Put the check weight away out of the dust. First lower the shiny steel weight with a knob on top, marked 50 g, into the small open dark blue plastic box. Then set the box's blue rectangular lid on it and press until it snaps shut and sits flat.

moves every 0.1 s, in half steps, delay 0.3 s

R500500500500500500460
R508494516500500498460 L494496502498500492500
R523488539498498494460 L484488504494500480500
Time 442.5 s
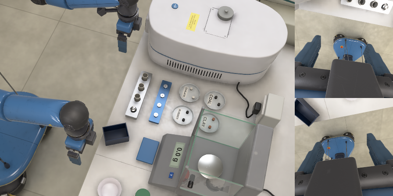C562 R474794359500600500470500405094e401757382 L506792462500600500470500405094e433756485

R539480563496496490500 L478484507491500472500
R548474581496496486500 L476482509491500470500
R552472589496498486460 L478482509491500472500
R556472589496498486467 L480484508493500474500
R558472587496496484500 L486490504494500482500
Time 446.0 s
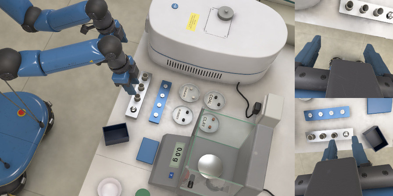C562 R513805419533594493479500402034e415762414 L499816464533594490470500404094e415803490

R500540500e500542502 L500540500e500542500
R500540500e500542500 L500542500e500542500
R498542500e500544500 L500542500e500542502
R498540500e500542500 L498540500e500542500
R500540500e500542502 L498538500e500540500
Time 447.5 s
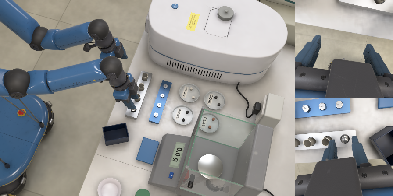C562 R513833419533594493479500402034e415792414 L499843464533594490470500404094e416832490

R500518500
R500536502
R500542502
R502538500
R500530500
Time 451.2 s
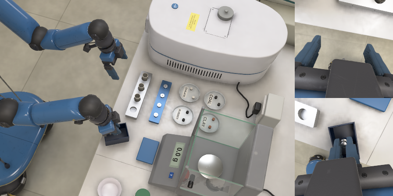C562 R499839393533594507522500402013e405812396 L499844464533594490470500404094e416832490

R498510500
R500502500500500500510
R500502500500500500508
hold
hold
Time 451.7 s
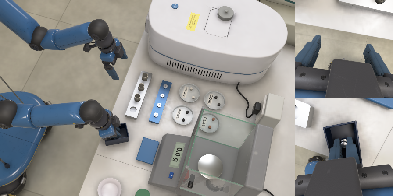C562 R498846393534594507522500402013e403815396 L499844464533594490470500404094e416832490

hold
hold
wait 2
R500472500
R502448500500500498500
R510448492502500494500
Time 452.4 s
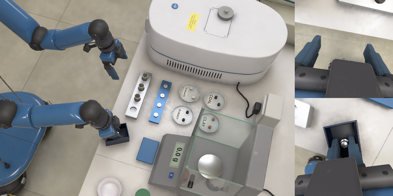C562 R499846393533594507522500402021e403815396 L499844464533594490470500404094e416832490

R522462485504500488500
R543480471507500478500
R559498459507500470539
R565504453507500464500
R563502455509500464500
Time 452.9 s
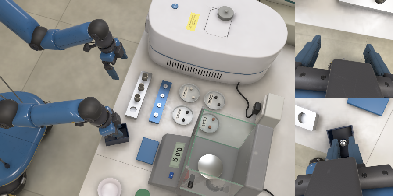C562 R501836391538592508522500402021e405812395 L499844464533594490470500404094e416832490

R553502461509500470500
R543500471505500476500
R524500485502500484500
hold
hold
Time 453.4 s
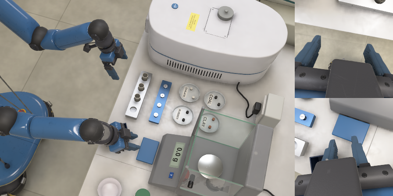C562 R518836379563576515522500402040e405811387 L499844464533594490470500404094e416832490

hold
hold
hold
R516518504
R534534509
R536538509
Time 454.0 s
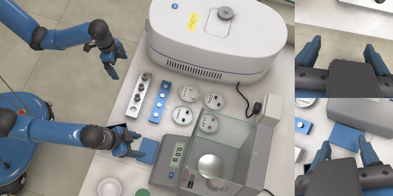C562 R521836377568572515522500402060e404811386 L499844464533594490470500404094e416832490

R530538507
R518534504
R504526502500502500500
R482516494500512500500
R460514485500524502500
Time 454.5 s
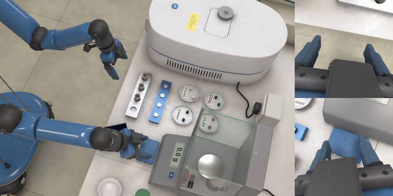C562 R528844379568572515522500402060e410802387 L499844464533594490470500404094e416832490

R448514479500532502500
R445514475500534502500
R441514473500534504500
R441514473500536506500
R443514473500536504500
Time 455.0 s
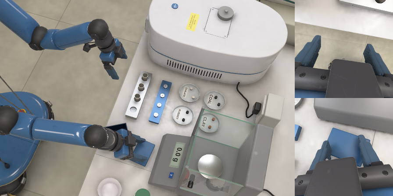C562 R522846376571570505506500400060e403814389 L499844464533594490470500404094e416832490

R445514473500534504500
R447514475502532504500
R453510477502528502500
R470490485500518502500
R488466494500506504500
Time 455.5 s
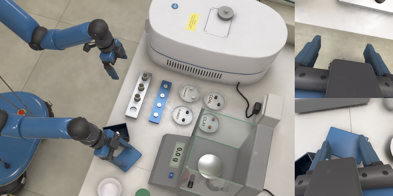C562 R507846370568571482474500403061e392827393 L499844464533594490470500404094e416832490

R498450498500490504500
R498456498498478508500
R498474498498472510500
R498490498500468510516
R498500498500466510500
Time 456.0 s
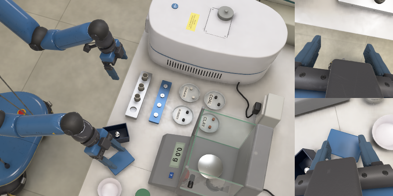C562 R501840366565572476465499406060e390829393 L499844464533594490470500404094e416832490

R498500498498466510500
R496498498498468512500
R496500498498468512500
R496498496498466510500
R496500498498466510500
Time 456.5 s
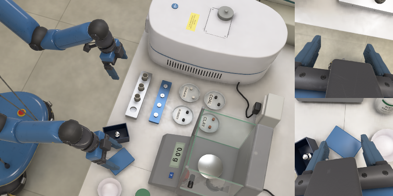C562 R500837366562578494495496400077e394824388 L499844464533594490470500404094e416832490

R496498498498468510500
R496498498500468510500
R494498496500468512500
R494498496498468512500
R494498496498466510500
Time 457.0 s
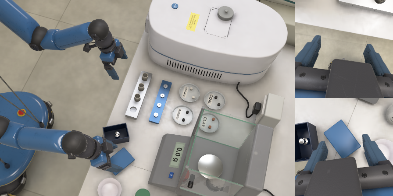C562 R499837365553584510527494404076e398818382 L499844464533594490470500404094e416832490

R494498496498466510500
R494498496498470510500
R494498496498472510500
R496498498500482506500
hold
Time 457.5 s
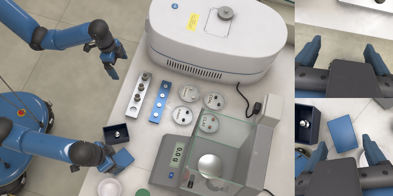C562 R498837364538589524557498418076e404807377 L499844464533594490470500404094e416832490

hold
R510522508498502500500
R520542514498504500500
R520546516500504500500
R518540514
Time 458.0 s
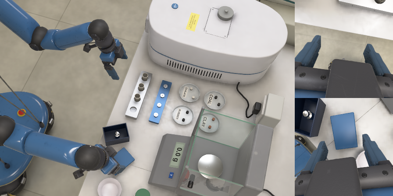C562 R498837364530591528568500426076e407801375 L499844464533594490470500404094e416832490

R514536512
R510528508
R504516504
hold
hold
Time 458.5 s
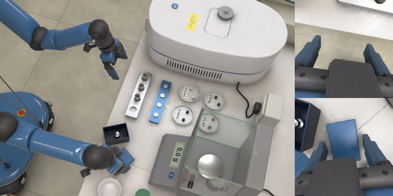C562 R502848368531591527566500425076e409799377 L499844464533594490470500404094e416832490

R500498500500502500474
hold
hold
hold
hold
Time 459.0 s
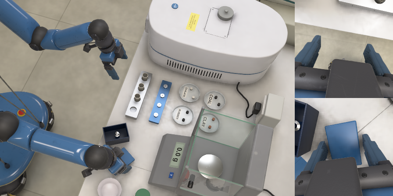C562 R503850368531591527566500425076e409799378 L499844464533594490470500404094e416832490

hold
hold
hold
R500472500
R500444500
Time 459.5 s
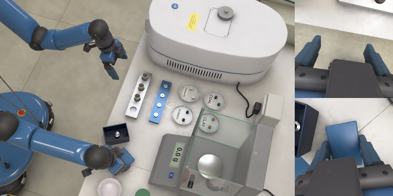C562 R503850368531591527566500424063e409799378 L499844464533594490470500404094e416832490

R498430502
R498430508500502500500
R497452524500512500500
R493480542500524500500
R489500556500530500500
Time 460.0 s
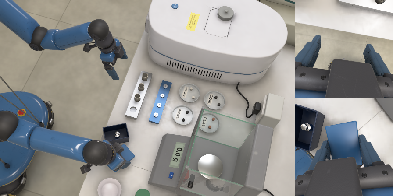C562 R503838368531591527565500424063e409798378 L499844464533594490470500404094e416832490

R489506562500534500500
R489508564500534500500
R489508562500534500500
R491506554502530500500
R491504542502524500500
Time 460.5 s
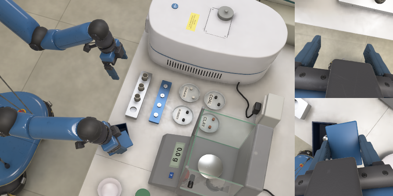C562 R501835382537591517543499410063e406808386 L499844464533594490470500404094e416832490

R495502524
R498502508500504502500
R500500500
hold
R500500500
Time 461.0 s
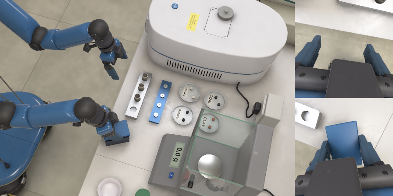C562 R499836393540591510524500403063e403815395 L499844464533594490470500404094e416832490

R500508500
R500518500
R500520500
R500520500
R500520500
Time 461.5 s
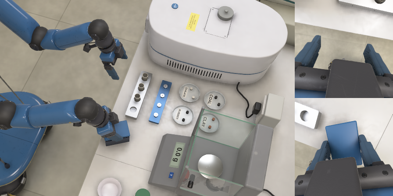C562 R499838393539591510523500403063e403815395 L499844464533594490470500404094e416832490

R498526500
R498528500500500502500
hold
R500518500
R500508500
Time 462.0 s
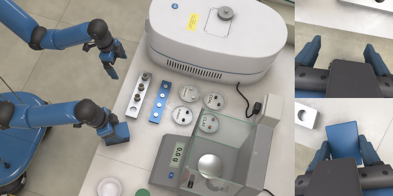C562 R499840393541591509523500403063e402816395 L499843464533594490470500404094e416832490

R500498500
R500490500
R498488500
R498492500
hold
hold
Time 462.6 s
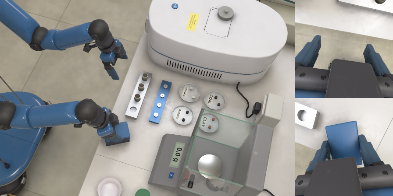C562 R499839392540591509523500403063e402816395 L499844464533594490470500404094e416833490

hold
R500506500
R498510500
R498508500
R498502500500500500513
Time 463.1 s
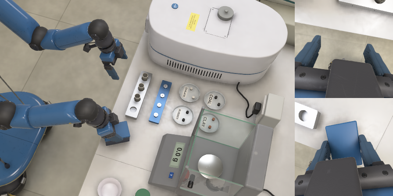C562 R499838392540591509523500403063e403816395 L499844464533594490470500404094e416832490

hold
R500502500
hold
hold
hold
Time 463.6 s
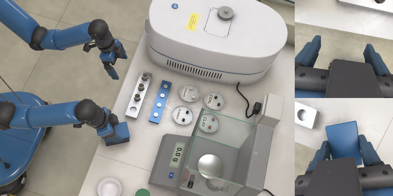C562 R499840392540591510523500403063e402816395 L499844464533594490470500404094e416832490

R500496500
R500478500
R496458500
R490440498
R484432496
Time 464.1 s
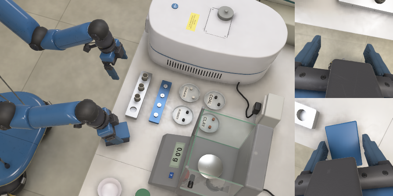C562 R499839392540591510523500403076e403816395 L499844464533594490470500404094e416832490

R484442498
R488460498
R494478498
hold
hold
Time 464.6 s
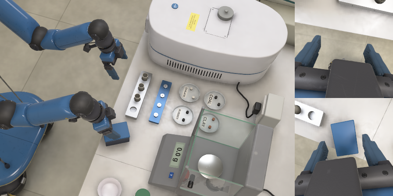C562 R496825392540591509523500403076e405813395 L499844464533594490470500404094e416832490

hold
hold
hold
hold
hold
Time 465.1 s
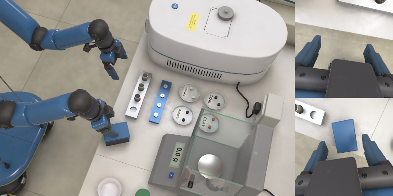C562 R496823392540591509523500403076e405812394 L499844464533594490470500404094e416832490

hold
hold
hold
hold
hold
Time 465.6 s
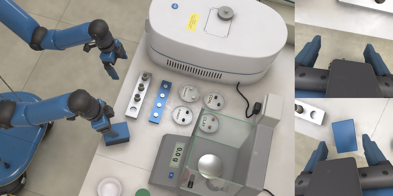C562 R496823392540591509523500403076e405812394 L499844464533594490470500404094e416832490

done
